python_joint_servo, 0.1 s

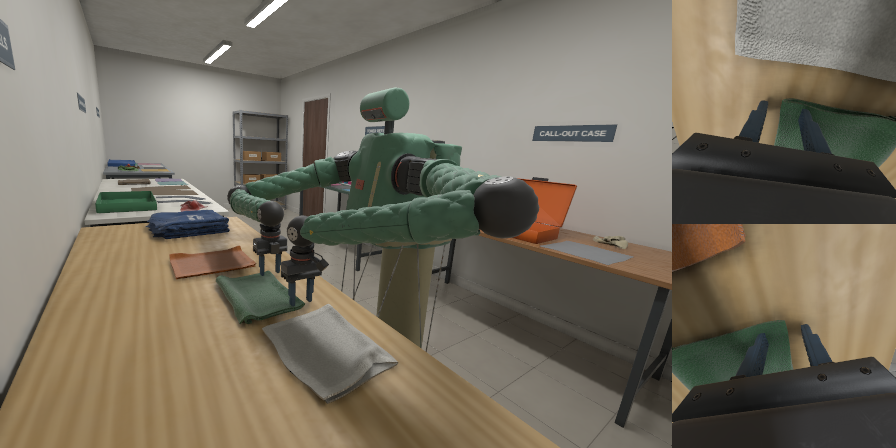R joints 69 30 -85 121 71 -95 -1, 581 14 823, 1 -1 -100, -100 0 -1, 47. L joints 91 60 -110 128 78 -75 -20, 582 257 823, -1 0 -100, 100 0 -1, 44. Torso joints 631. Base. Camera 984 1009 1264, -55 -80 -24, -83 55 6
right.servo_j([1.205, 0.530, -1.478, 2.107, 1.237, -1.652, -0.022])
right.gripper.move(0.047)
left.servo_j([1.596, 1.041, -1.922, 2.235, 1.367, -1.308, -0.348])
left.gripper.move(0.044)
torso.move(0.631)
base.move(0.000, 0.000, 0.000)

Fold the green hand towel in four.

right.servo_j([1.197, 0.530, -1.485, 2.103, 1.224, -1.645, -0.027])
left.servo_j([1.585, 1.038, -1.926, 2.232, 1.352, -1.301, -0.343])
